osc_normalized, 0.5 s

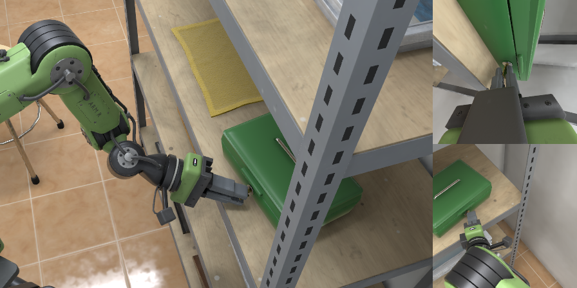R 389 -431 34, 33 -89 -32, 23 -25 94, 9. Camera -107 -582 821, 58 24 -78, 44 -90 5

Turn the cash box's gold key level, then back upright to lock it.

[-0.009, -0.003, -0.004, 0.464, -0.327, -0.004, 0.84]
